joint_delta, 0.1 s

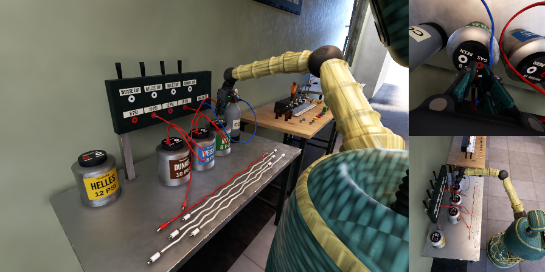R joints 137 40 21 68 -41 -59 -5, 919 -546 293, 30 5 -95, -10 99 2, 14. Torso joints 501. Base. Camera 81 315 638, 69 -60 -39, -66 -75 0

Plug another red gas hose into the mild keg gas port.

R495498502495502502498486 B500500500
